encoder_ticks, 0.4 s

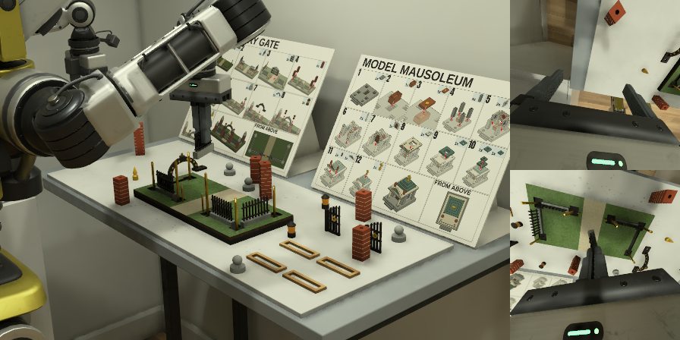R joints 119 14 -112 95 -62 75 47, 413 -16 156, 0 -1 -100, -43 90 -1, 2. L joints 115 78 -105 109 98 -97 31, 380 380 151, 0 0 -100, 0 -100 0, 110. Torso joints 398. Base. Camera -445 -1271 618, 58 74 -33, 78 -63 -3
3407,2208,776,3133,1342,2906,2580,2,3354,2939,856,3293,3160,942,2402,110,398,0,0,2048

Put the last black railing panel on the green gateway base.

3392,2019,763,2971,1395,2884,2809,0,3354,2939,856,3293,3160,942,2401,110,397,0,0,2048
